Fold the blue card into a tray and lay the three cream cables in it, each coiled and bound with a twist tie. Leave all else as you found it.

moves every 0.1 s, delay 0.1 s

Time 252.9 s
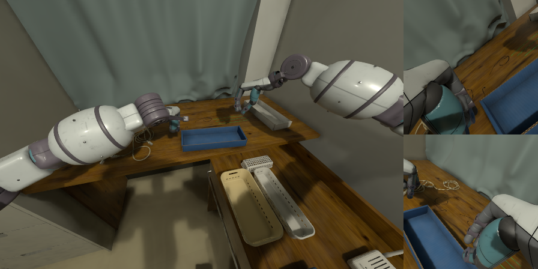C539 R547580394474596491438491578009t521544653i530572655m506573655e649553294 L467600381502598518501518402000t530446600i526440654m509446593e368574287 E491540

L478477496492483500500
L478477495492483500500
L478477495491483500500
L480479495492484500500
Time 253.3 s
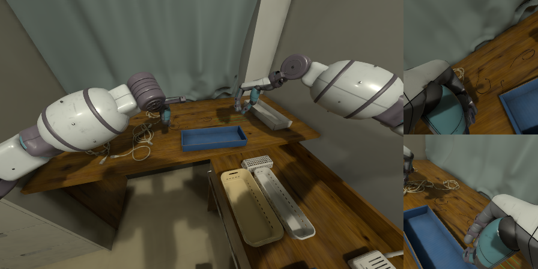C540 R547580394474596491438491578009t521544653i530572655m506573655e649553293 L459592378500600509522509403000t530446600i526440654m509446593e369568290 E491540

L487486497495490500500e502488505
hold
hold
hold
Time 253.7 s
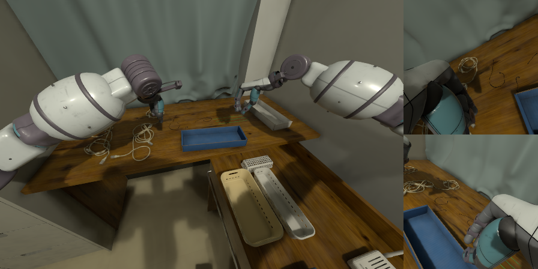C540 R547580394474596491438491578009t521544653i530572655m506573655e649553293 L452585377500600501539500408000t530446600i526440654m509446593e370564291 E491540

Rt501500500i500501500
Rt518507499i501511502m500507503
Rt547526489i503554498m499527507
Rt559546471i505577486m499576499
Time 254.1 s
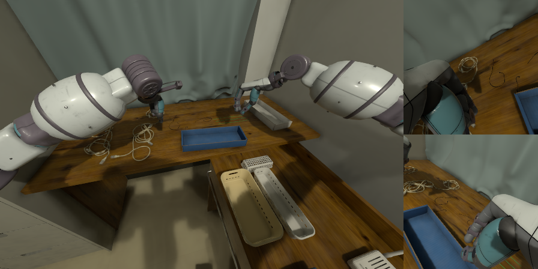C540 R547580394474596491438491578011t531546653i530579656m506576656e649553293 L452585377500600500539500408000t530446600i526440654m509446593e370564292 E491540

Rt545561454i507587464m500595480
Rt508563446i505554468m501577472
Rt489542464i503527478m501546470
Rt489518485i500505496m501513490
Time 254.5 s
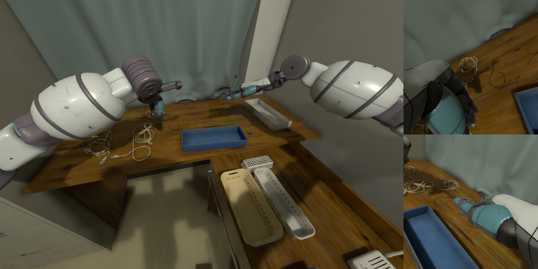C540 R547580394474596491438491578037t584615602i537671626m506675640e649553293 L452585377500600500539500408000t530446600i526440654m509446593e370564292 E491540

Rt496500501i496489511m500494505
Rt498482512i489451532m499443525
Rt487465515i489412533m500391502
Rt472450509i494403518m503387457
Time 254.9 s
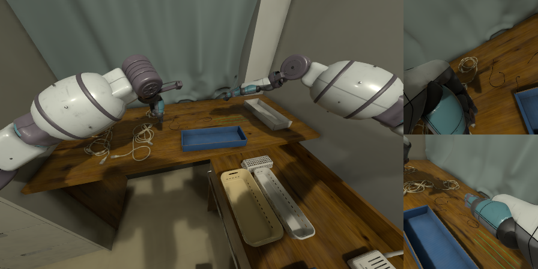C540 R547580394474596491438491578012t573616603i529647646m505650652e649553293 L452585377500600500539500408000t530446600i526440654m509446593e370564292 E491540

Rt461447495i498436502m504429443
Rt470464491m503477460
Rt482479493i500494499
Rt492493497i501496499m500499493
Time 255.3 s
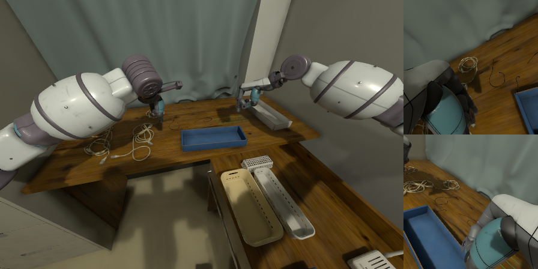C540 R547580394474596491438491578000t535560603i525567655m509555599e649553293 L452585377500600500539500408000t530446600i526440654m509446593e370564292 E491540

Rt496496498i501494499m500500494
Ri500494498 Lt500499510i499490503m500500505
Ri500495499 Lt498508533i499467505m499498524
Ri500498499 Lt494537551i500447503m498473550
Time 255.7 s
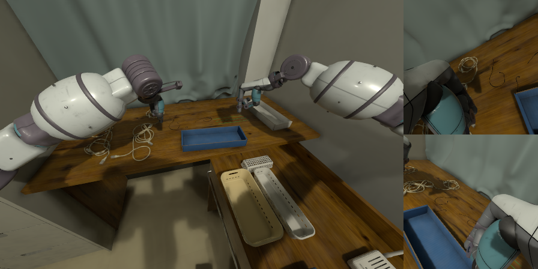C540 R547580394474596491438491578000t530555600i526561654m509554593e649553293 L452585377500600500539500408000t530445605i525434655m509446596e370564292 E491540

Ri500499500 Lt493560543i503449499m497434554
Lt494559521i505458495m499435536
Ri500499500 Lt497536502i504477495m500455511
Ri500499500 Lt499516496m500478500
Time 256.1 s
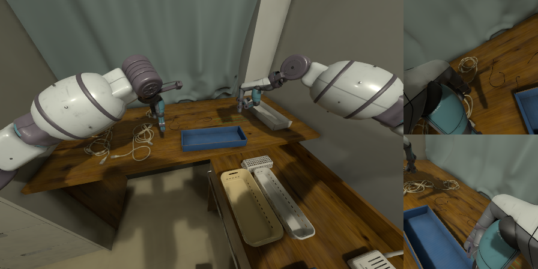C540 R547580394474596491438491578000t530555600i526560654m509554593e649553293 L452585377500600500539500408090t523498655i527383657m506392654e370564292 E491540

Lt500506498
hold
hold
R504510499503504498500 L477503497t500494501i500502501m500503500
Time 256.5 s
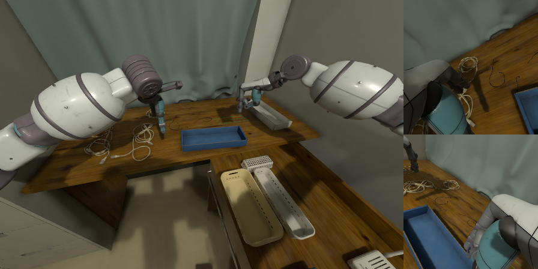C540 R547580394474596491438491578000t529554600i526560654m509554593e649553293 L452585377500600500539500408119t522513652i529370654m506370654e370564292 E491540

R508521498507509496500 L455505494t500490501i500506501m500507500
R509526496509511495500 L442506492t500488501i500509501m500510500e463499461
R508524495510511495500 L442505492t499489500i500510500m500511500e465496460
R509524496510511495500 L443506493t499489500i500510500m500511500e468495460
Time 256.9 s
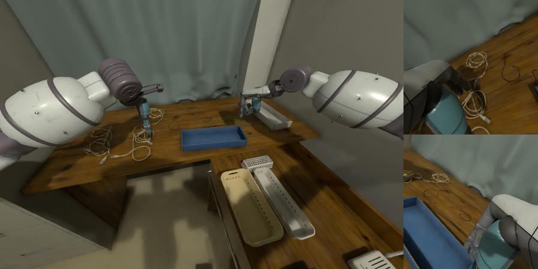C539 R551588394479598503447487584000t529554600i526560654m509554593e652554288 L435587374500600500539500408103t522502653i529379655m506379654e360564282 E491540

R510526498509510495500 L445506493t500489500i500510500m500511500
R509526498508509496500 L447506493t500489500i500510500m500511500
R507525498507509496500 L450507493t500488500i500511500m500511500
R504522498506506497500 L455509493t500488500i500511500m500511500
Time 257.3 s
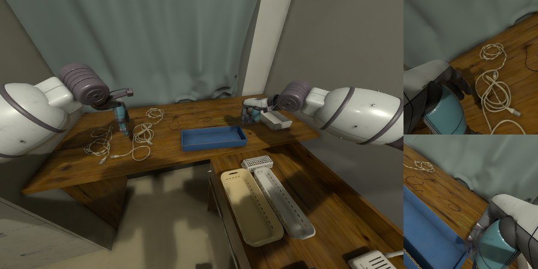C540 R555599393487598517459479589000t529554600i526560654m509554593e656555282 L412590371500600500539500408077t521489653i529391655m506392654e348563265 E491540

R503521499504504498500 L460509494t500489500i500511500m500511500e484495470
R503521500e501503498 L466511493t500491500i501511500m500511500e487495473
R502519500 L471511494t500492500i501511500m500511500e489496476
R502511501 L483508496t500492500i500511500m500510500
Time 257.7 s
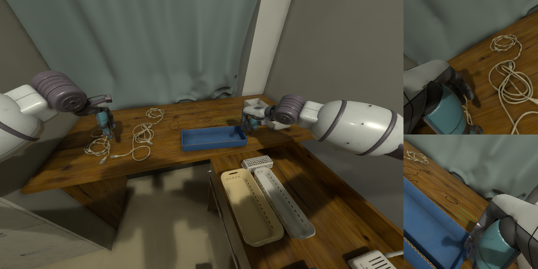C540 R556608393491597522463476590000t529554600i526560654m509554593e657558280 L396594368500600500539500408051t521477653i530405655m506406654e341562252 E491540

Lt500498500i500503500m500501500
L500500500t501486497i500510497m500505498
R500500500 Lt500501500i500502500m500502500
L500500500t500499500i500502500
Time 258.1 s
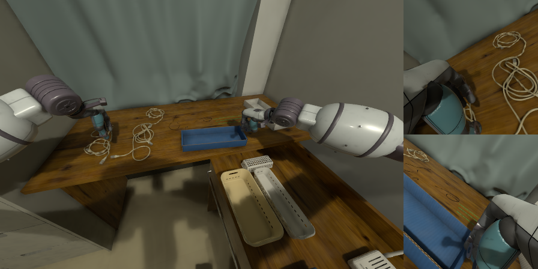C540 R557610393491597522463476590000t529554600i526560654m509554593e657558280 L393595368500600500539500408032t522467652i530416653m506413654e339561248 E491540

Lt501493499i500504500m500502500
R500502500 Lt500500501i500499500m500501500
R501507500 Lt501490498i500507498m500504499
R501511500 Lt499505502i500497501m500500501
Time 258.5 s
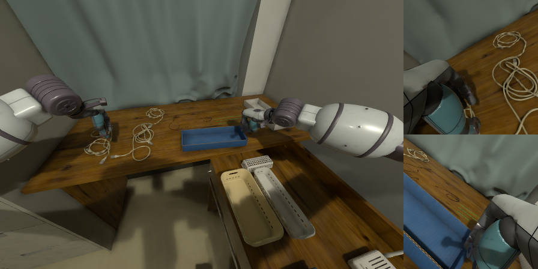C540 R557610393491597522463476590000t529554600i526560654m509554593e657558280 L393595368500600500539500408027t522464652i530418654m506415654e339561248 E491540

R500512500 Lt499504501
R500515500
R500520500 Lt500503500m500499500
R501521501
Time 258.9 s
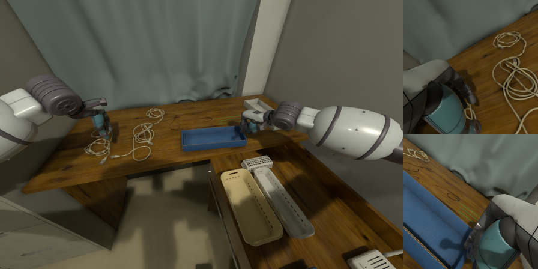C539 R557612394490597524463475589000t529554600i526560654m509554593e657560280 L393595368500600500539500408032t521468653i530415655m506415655e339561249 E491540

R501520501
R501520501
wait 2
R501505501i500501500
R500490501
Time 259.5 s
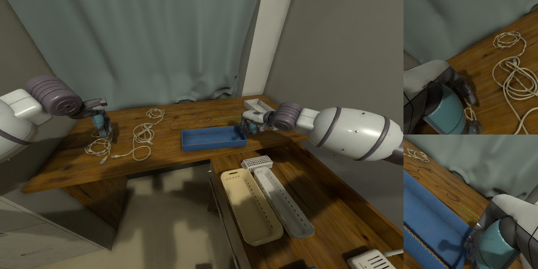C539 R557612394490596525463473589000t529554600i526560654m509554593e657560280 L393595368500600500539500408034t521469653i530415655m506415655e340561249 E491540

R495475502496499500500
R489462500494497501500
R481458499491494503500e491486518
R475459499488492504500
